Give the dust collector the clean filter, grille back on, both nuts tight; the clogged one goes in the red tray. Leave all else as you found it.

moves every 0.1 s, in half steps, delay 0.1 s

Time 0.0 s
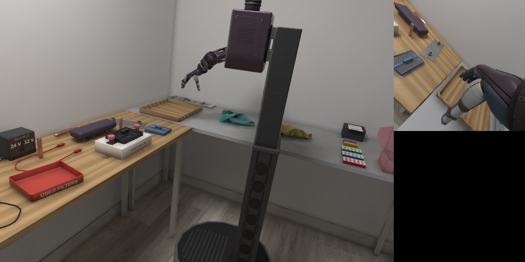C520 R500584650500600500405500531081t513490603i518589604m503590605r489590602l476588586e582514661

R499500497
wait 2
R499498497e494490504
Re493488506
Re496494505
Re502508501
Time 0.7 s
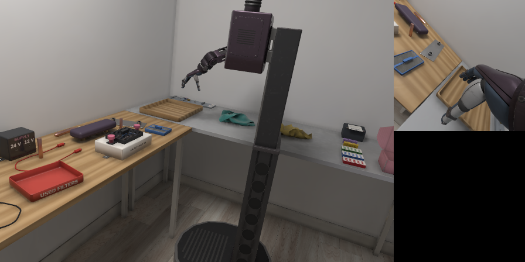C520 R500584650500600500405500531081t513490603i518589604m503590605r489590602l476588586e581512662

Re515528495
Re518542492
Re519546490
Re518546492
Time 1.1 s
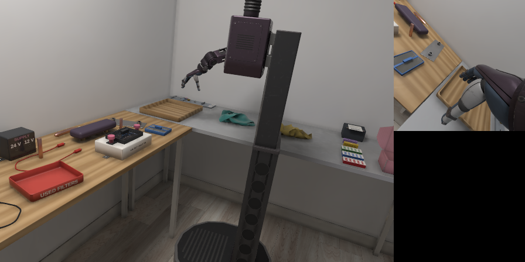C520 R500584650500600500405500531081t513490603i518589604m503590605r489590602l476588586e584519661

Re516546492
Re514550493
R496496498e511548494
Re509548495
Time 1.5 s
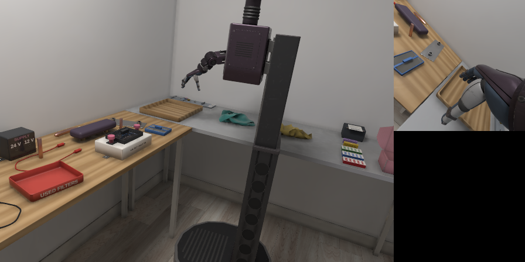C520 R500584650500600500405500531081t513490603i518589604m503590605r489590602l476588586e587529659

Re508544497
R499500497e505544498
Re503546497
Re503542499
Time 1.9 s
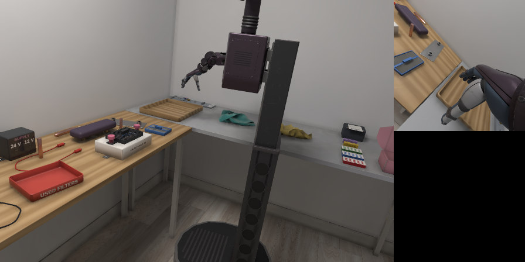C520 R500584650500600500405500531081t513490603i518589604m503590605r489590602l476588586e588538659

Re500540500
Re499540502
Re497540501
Re497536503
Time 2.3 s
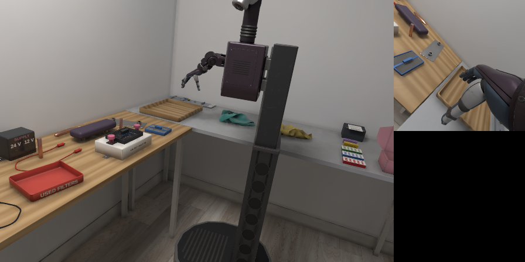C520 R500584650500600500405500531081t513490603i518589604m503590605r489590602l476588586e588546659

Re495536502
Re495534502
Re495530502
Re494526504
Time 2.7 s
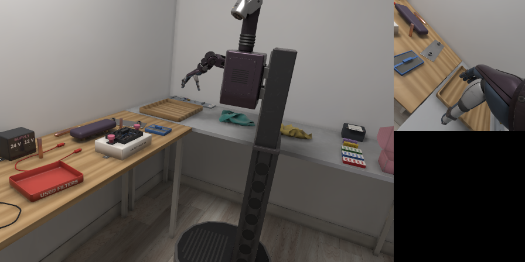C520 R500584650500600500405500531081t513490603i518589604m503590605r489590602l476588586e586553660

Re494530504
Re494530504
R498500499e492526503
Re494524504
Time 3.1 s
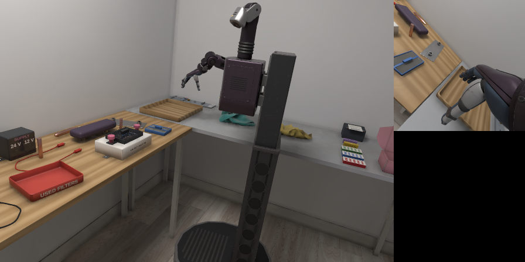C520 R500584650500600500405500531081t513490603i518589604m503590605r489590602l476588586e585559661

Re491524505
Re491528505
Re492522503
R499500497e497512503
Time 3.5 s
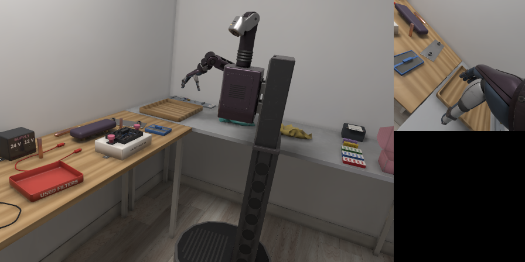C520 R500584650500600500405500531081t513490603i518589604m503590605r489590602l476588586e583563662

hold
Re499502502
hold
hold
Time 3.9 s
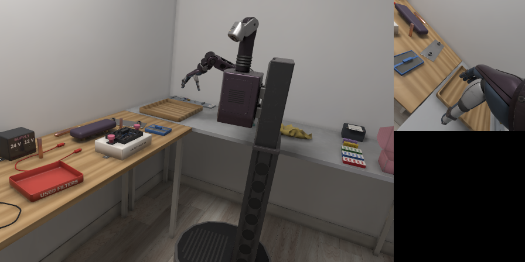C520 R500584650500600500405500531081t513490603i518589604m503590605r489590602l476588586e583564662

hold
hold
hold
B500501502
B502504509
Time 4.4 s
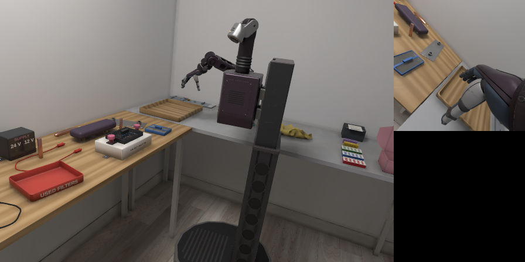C520 R500584649500600500405500530081t513490603i518589604m503590605r489590602l476588586e582564662

B504509520
B505514530
B507518540
B508522549
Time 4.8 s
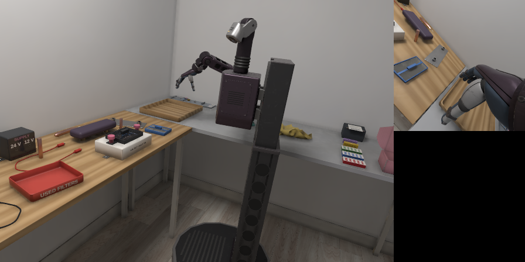C520 R488584639500600500403500522081t513490603i518589604m503590605r489590602l476588586e569563658

B509526557
B510529564
B511531570
B512534575
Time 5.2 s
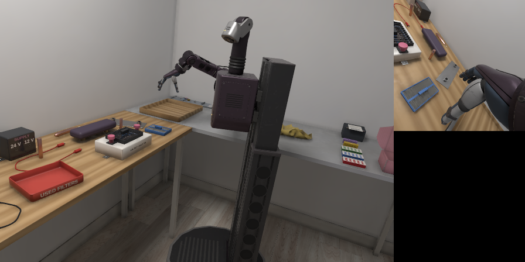C520 R461584609500600500400500501081t513490603i518589604m503590605r489590602l476588586e540563647

B512536579
B512537581
B512537582
B513537581
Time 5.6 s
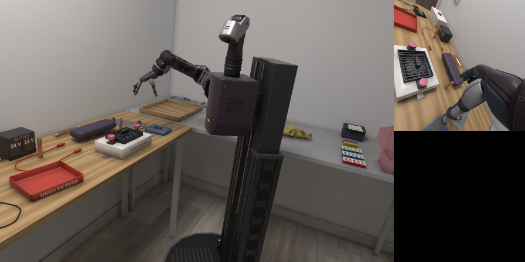C520 R441584574500600500402500480081t513490603i518589604m503590605r489590602l476588586e507563625

B513537579
B512535575
B511532571
B510529565
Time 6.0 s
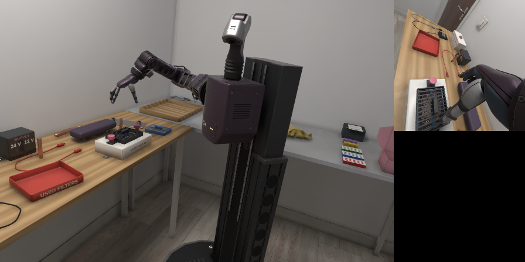C520 R428584527500600500410500456081t513490603i518589604m503590605r489590602l476588586e482564597

B509526559
B508522550
B507519542
B505514531
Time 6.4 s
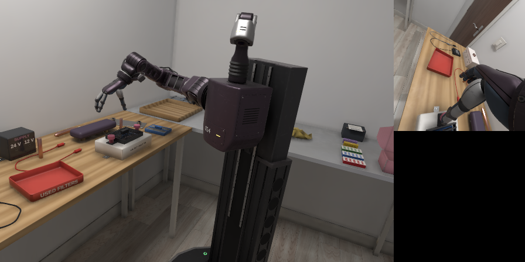C520 R426584503500600500417500445081t513490603i518589604m503590605r489590602l476588586e468564575

B504510521
B502505511
hold
hold
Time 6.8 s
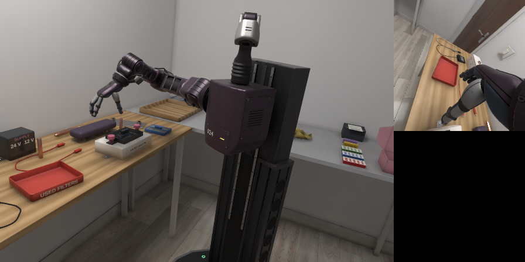C520 R426584495500600500419500442081t513490603i518589604m503590605r489590602l476588586e466564569

hold
hold
hold
hold
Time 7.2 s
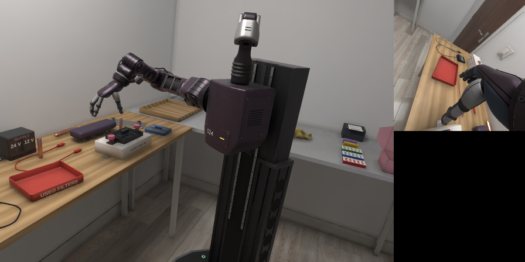C520 R426584496500600500419500442081t513490603i518589604m503590605r489590602l476588586e466564569

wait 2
Rr500498500
Ri501500500m501500500r500479500l501492504
Ri502500500r501454487l503466504
Rm502500500r502450465l506448486
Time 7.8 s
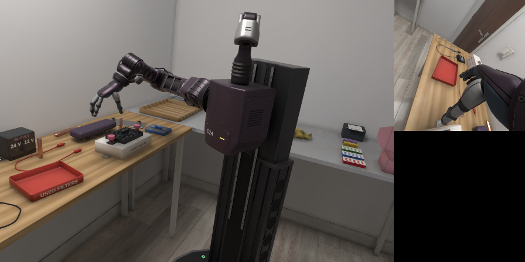C520 R426584496500600500419500442081t513490603i519589604m504590605r490566601l478575591e466564569

Rr502468455l505457464
Rr501490470l503480463
Rr501499487l500497477
Rr500500496l500500494
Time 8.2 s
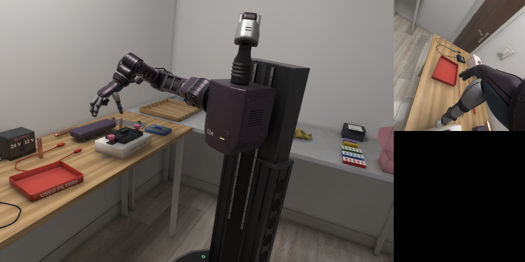C520 R426584496500600500419500442081t513489603i520589604m505590605r492534558l482532553e466564569

Rr500500498l500500498
R500498496r500500498l500500499
R495498491498500504500r500500499
R486496486497502507500
R478492480493502512500
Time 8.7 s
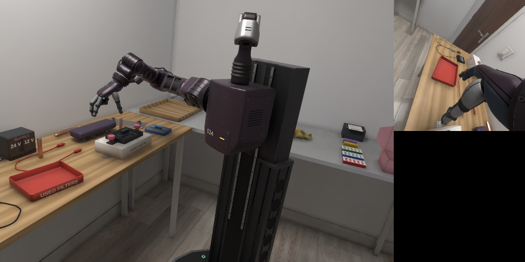C520 R425584494498600499419497442081t513489603i520589604m505590605r492534556l482532551e465563569

R471488475491504516500
R467484469490504520500
R460480465490502524500
R457476461489500528500
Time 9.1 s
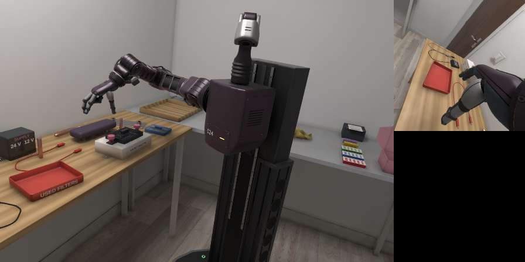C520 R418581489487599493418485444081t513489603i520589604m505590605r492534556l482532551e462560567

R456470460487498532500
R456466459486498533500
R458460459487494538500
R462456461488490540500
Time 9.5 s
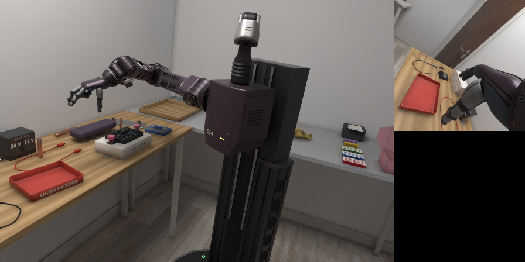C520 R407573480462591483427459445081t513489603i520589604m505590605r492534556l482532551e459557564

R467454465490488541500
R472454469494484541500
R480458475497482540500
R487462484499478539500
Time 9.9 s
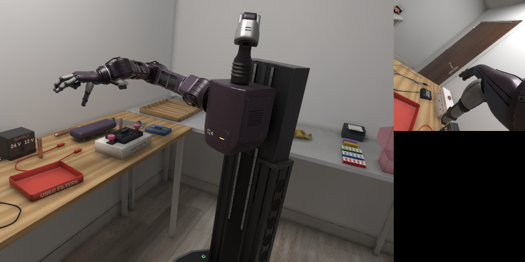C520 R400564473440576474448438441081t513489603i520589604m505590605r492534556l482532551e458555562

R495470496504476534500
R498480510508476527500e520524519
R502494527512478518500
R505506547514482508500
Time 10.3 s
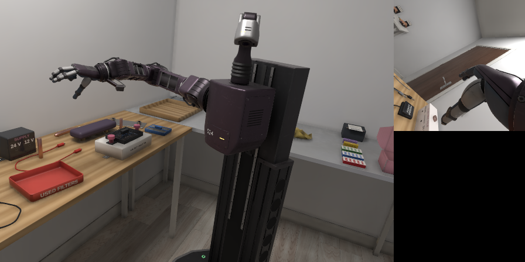C520 R399559474432565467470433432081t513489603i520589604m505590605r492534556l482532551e461560566

R507518568517488496500
R510530588520494487500
R516540610522500479500
R523546624521506474500
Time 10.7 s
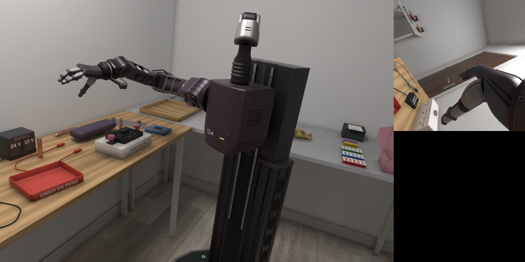C520 R400564490437572470472443422081t513489603i520589604m505590605r492534556l482532551e471570572

R531552636519514469500
R541556644517520464500
R551560646516524461500
R560564641513528458500
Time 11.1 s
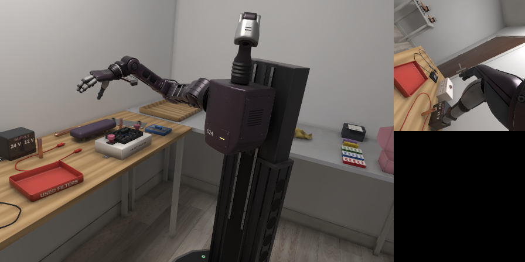C520 R409577523455589487450464421081t513489603i520589604m505590605r492534556l482532551e486582577

R568564631510532459500
R572562620508532460500
R573558603504530463500e574512509
R571556587503528467500e577490512
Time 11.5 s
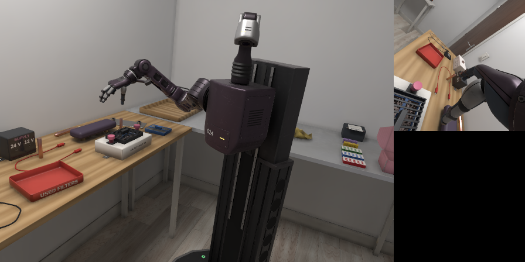C520 R424590549480598498427483433081t513489603i520589604m505590605r492534556l482532551e502588578

R565550569503524471500e575482511
R554540552502520475500e560482507
R543532539499516480500e546486504
R529522525501512487500e530490501
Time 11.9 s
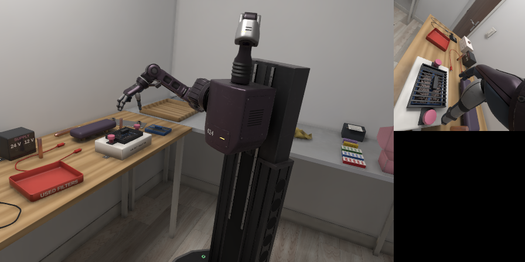C520 R436599561497600500417497445081t513489603i520589604m505590605r492534556l482532551e515585580

R515512510501506492500e514494502
Re504498502
Re497500501
Re500500500
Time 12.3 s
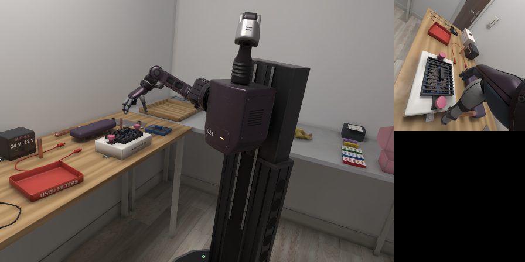C520 R439601563500600500415500447081t513489603i520589604m505590605r492534556l482532551e517584580

R501500498e500500500
R501500498e500500500
Re500500500
Re504496502
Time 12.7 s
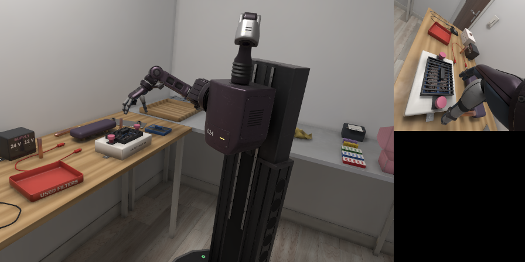C520 R439601563500600500415500447081t513489603i520589604m505590605r492534556l482532551e517584580

hold
hold
R502512501500502500500t500502501i500498501m500498500
R505526504499504502500t500512501i500485501m500488500
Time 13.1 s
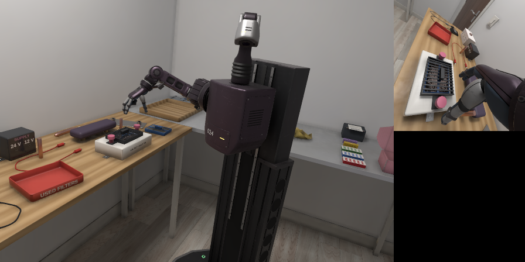C520 R439601563500600500415500447081t513489603i520589604m505590605r492534556l482532551e518584580

R507532505t500511501i500486501
R507530503500504500500t500513500i500489500m500488500
R504518502t500511500i500492500m500489500
R501506498t500515500m500492499r500500499l501501499
